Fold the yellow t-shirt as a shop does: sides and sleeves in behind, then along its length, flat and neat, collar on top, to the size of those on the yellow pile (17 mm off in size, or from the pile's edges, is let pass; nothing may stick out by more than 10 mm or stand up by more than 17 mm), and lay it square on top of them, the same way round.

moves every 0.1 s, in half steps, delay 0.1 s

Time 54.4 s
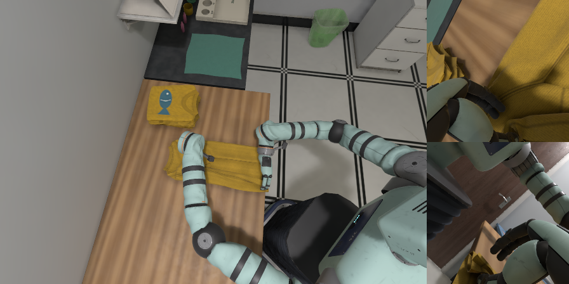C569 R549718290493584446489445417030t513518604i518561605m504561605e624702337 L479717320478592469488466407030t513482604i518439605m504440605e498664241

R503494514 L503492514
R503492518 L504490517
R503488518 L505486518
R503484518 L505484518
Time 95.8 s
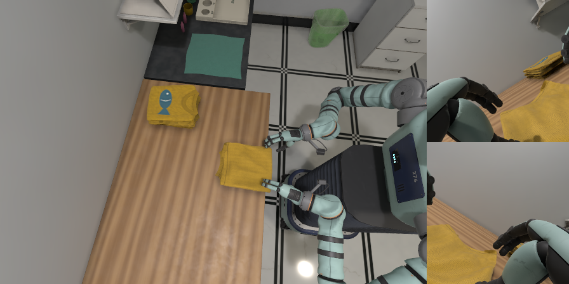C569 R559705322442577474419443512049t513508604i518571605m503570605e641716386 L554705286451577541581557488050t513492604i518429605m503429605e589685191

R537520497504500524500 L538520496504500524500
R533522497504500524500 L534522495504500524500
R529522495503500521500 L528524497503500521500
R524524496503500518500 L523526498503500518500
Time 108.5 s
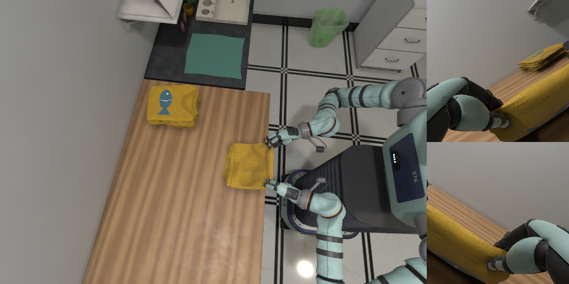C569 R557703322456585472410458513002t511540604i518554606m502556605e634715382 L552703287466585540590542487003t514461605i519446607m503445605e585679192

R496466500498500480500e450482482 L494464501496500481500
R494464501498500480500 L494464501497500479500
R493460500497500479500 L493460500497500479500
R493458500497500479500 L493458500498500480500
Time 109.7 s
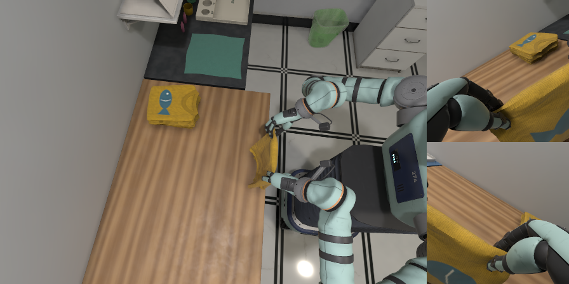C569 R553672323494594467401499514002t511540604i518553606m502556605e600681383 L548672288504594534599500486003t513461605i519446607m503446605e576648197

R506446499 L504446500
R506452499 L504452500
R506456499 L506458499
R504460500 L504462498
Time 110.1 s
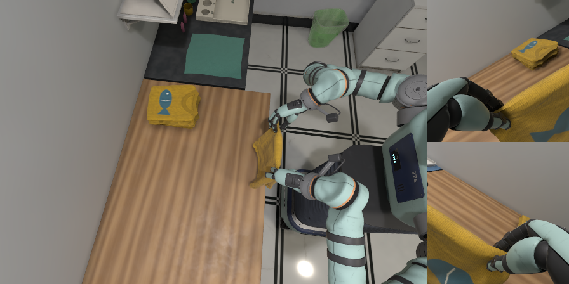C569 R554662323495594466401500515002t511540604i518553606m502556605e598672385 L549662288504594534599500486003t513461605i519447607m503446605e577642198

R504466500 L503466499
R504472500e493484496 L504472500
R506478499 L504478500
R504482498 L504482500
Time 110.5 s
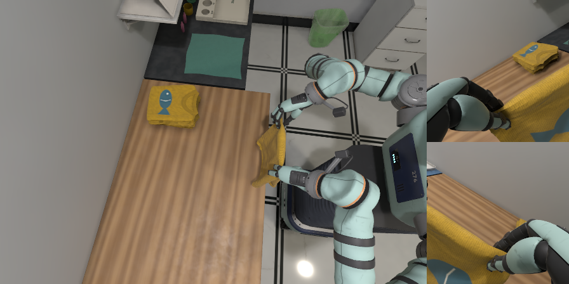C569 R554655323495594466401500514002t511540604i518553606m502556605e596664386 L549655287504594534599500486003t513461605i519447607m503446605e577637198

R503488499 L503488499
hold
hold
hold
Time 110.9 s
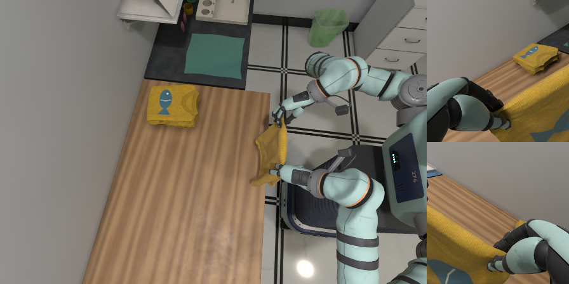C569 R554653323495594466401500514002t511540604i518553606m502556605e596663386 L549653287504594534599500486003t513461605i519447607m503446605e577636198

hold
hold
L506498499
hold
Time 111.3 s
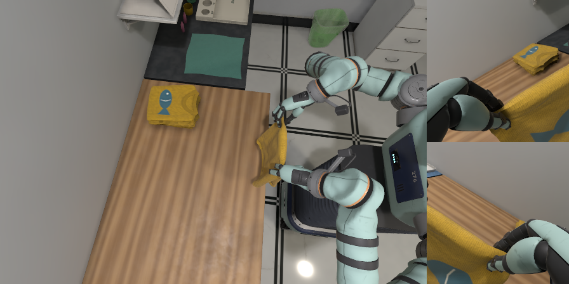C569 R554653323495594466401500514002t511540604i518553606m502556605e596663386 L549653287504594534599500486003t513461605i519447607m503446605e577636198

hold
hold
hold
hold
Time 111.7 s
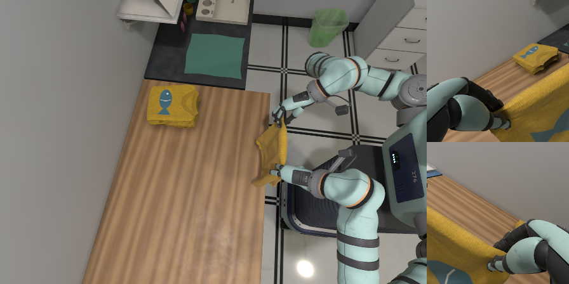C569 R554653323495594466401500514002t511540604i518553606m502556605e596663386 L550653287504594534599500486003t513461605i519447607m503446605e577636198

hold
hold
hold
hold
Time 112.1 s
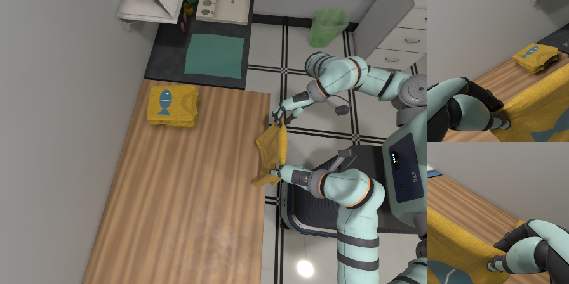C569 R554653323495594466401500514002t511540604i518553606m502556605e596663386 L550653287504594534599500486003t513461605i519447607m503446605e577636198

hold
hold
hold
B502498500
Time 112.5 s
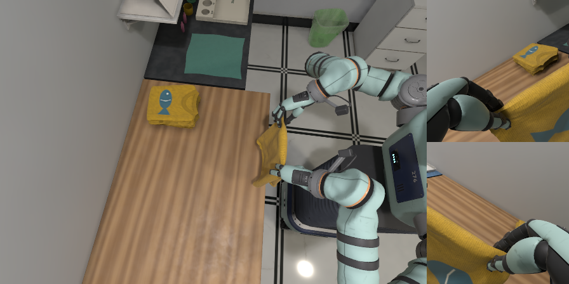C569 R554653323495594466401500514002t511540604i518553606m502556605e596663386 L550653287504594534599500486003t513461605i519447607m503446605e577636198

B506493501
B512486502
B519479503
B526472504
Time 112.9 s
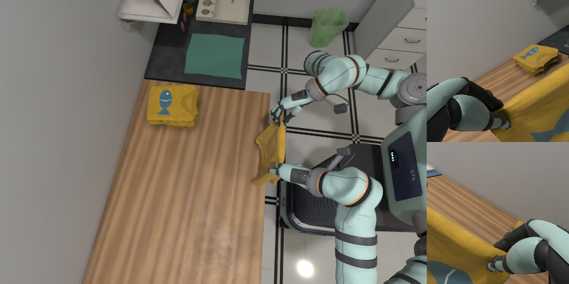C569 R552653326495594466401500514002t511540604i518553606m502556605e591663392 L547653290504594535599501487003t513461605i519447607m503446605e573636204

L497498508 B531465505
B535460506
B539456507
B542453507
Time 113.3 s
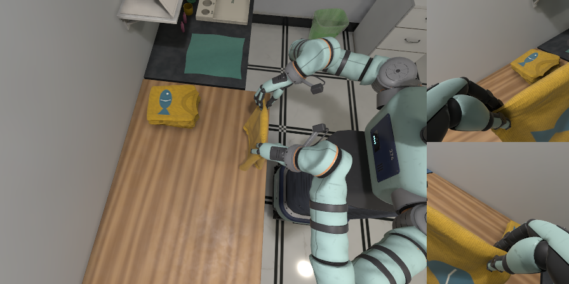C569 R540653340496594466401500513002t511540604i518553606m502556605e581663404 L536653305504594534599500488003t513461605i519447607m503446605e565636217

B544451507
B545450507
B545451507
B544452507
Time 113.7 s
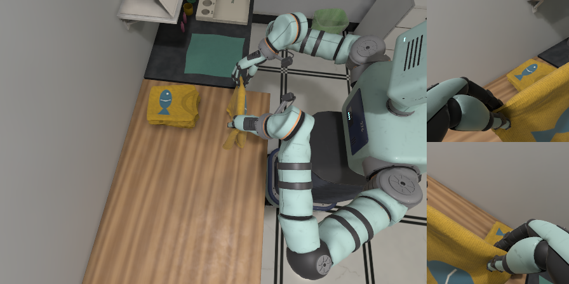C569 R523653361496594466401500510002t511540604i518553606m502556605e562663426 L519653326503594534600500490003t513461605i519447607m503446605e551636238

B541454507
B538457506
B534462505
B529468505
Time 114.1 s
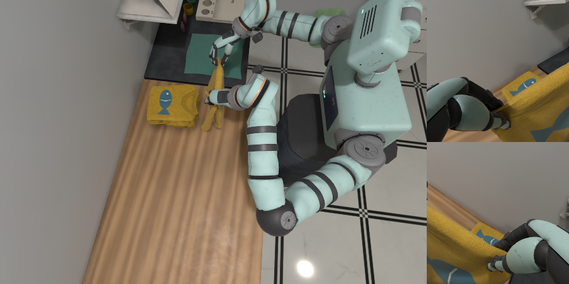C569 R506653381497594466400500508002t511540604i518553606m502556605e544663446 L503653345502594534600500492003t513461605i519447607m503446605e536636258

B523474504
B517481503
B510488501
hold
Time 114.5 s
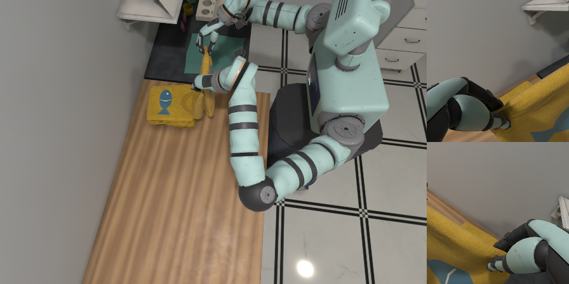C569 R495653392498594465400500507002t511540604i518553606m502556605e533663458 L493653357502594534600500493003t513461605i519447607m503446605e528636269

hold
hold
hold
hold
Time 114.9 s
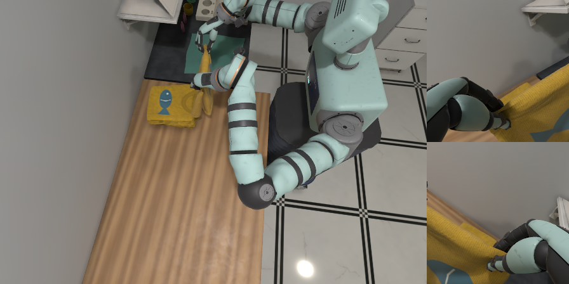C569 R496653392497594466400500507002t511540604i518553606m502556605e532663459 L493653357502594534600501493003t513461605i519447607m503446605e527636270

hold
hold
hold
hold
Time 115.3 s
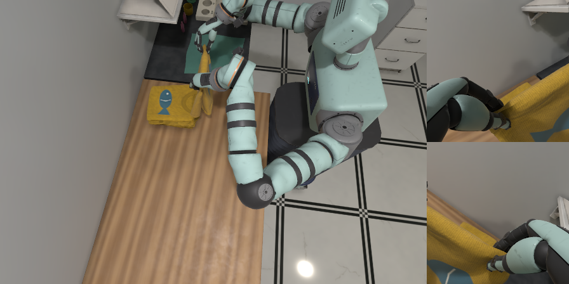C569 R495653393498594466400500507002t511540604i518553606m502556605e532663459 L493653358502594534600500493003t513462605i519447607m503446605e527636271

hold
hold
hold
hold
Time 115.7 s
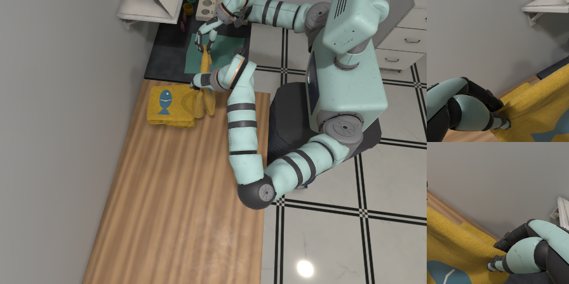C569 R495653393498594466400500507002t511540604i518553606m502556605e532663459 L493653357502594534600500493003t513462605i519447607m503446605e527636270

hold
hold
hold
R503502499e505486518 L502502501
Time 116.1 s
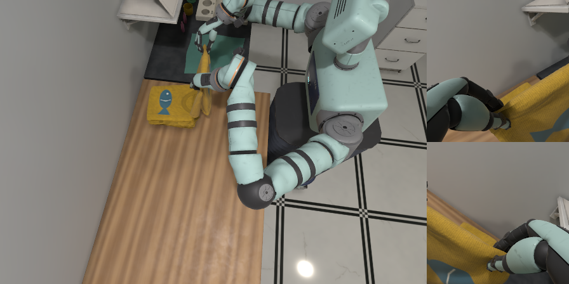C569 R495653393498594466400500507002t511540604i518553606m502556605e532663459 L493653357502594534600500493003t513462605i519447607m503446605e527636270

R500518500e516450557 L500518500e500500496
R499536502499500497500e522436570 L497538501499500497500e499504490
R498548503e520450558 L497548501e495518492
R499546502e518468540 L500546500e493526493
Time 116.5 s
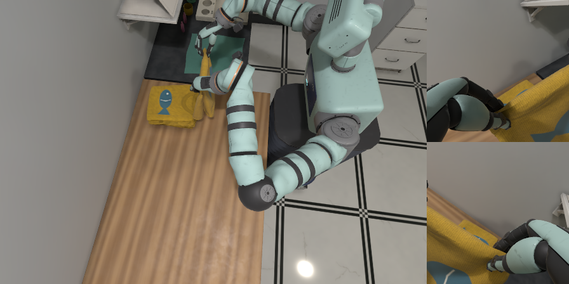C569 R495658393498594466400501507002t511540604i518553606m502556605e535654469 L492659357503594534600499494003t513462605i519447607m503446605e527637269

R502538501e513480525 L503538499e494524494
R507522500e511482516 L508524498e493516496
R512506500501500503500e506484509 L510508499501500503500e494514498
R510494499e504486505 L509494501e496504500
